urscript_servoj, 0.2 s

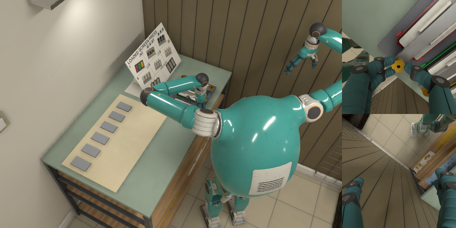R joints -17 109 63 122 -55 106 137, 267 -350 1153, 0 0 -100, 0 100 0, 126, tips 0 -75 146, 12 74 147, -12 74 147. L joints 73 56 -68 124 -104 87 83, 362 141 861, 1 -1 -100, 100 3 1, 14, tips 0 17 145, 12 -15 146, -12 -13 146. Torso joints 471. Base. Camera -711 571 2262, 60 -15 -79, -23 -97 0
servoj([-0.2954, 1.9100, 1.0929, 2.1266, -0.9613, 1.8506, 2.3945]) # right
rq_move(0) # right
set_thumb([0.000, -0.075, 0.146]) # right
set_index([0.012, 0.074, 0.147]) # right
set_middle([-0.012, 0.074, 0.147]) # right
servoj([1.2698, 0.9832, -1.1895, 2.1560, -1.8205, 1.5158, 1.4549]) # left
rq_move(226) # left
set_thumb([0.000, 0.017, 0.145]) # left
set_index([0.012, -0.015, 0.146]) # left
set_middle([-0.012, -0.013, 0.146]) # left
set_torso([0.471])
set_base([0.000, 0.000, 0.0000])

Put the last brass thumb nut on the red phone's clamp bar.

servoj([-0.2946, 1.9080, 1.0937, 2.1266, -0.9616, 1.8521, 2.3940]) # right
servoj([1.2998, 0.9837, -1.2260, 2.1539, -1.8092, 1.4976, 0.9780]) # left
rq_move(254) # left
set_thumb([0.000, 0.003, 0.138]) # left
set_index([0.012, -0.003, 0.142]) # left
set_middle([-0.012, -0.005, 0.142]) # left
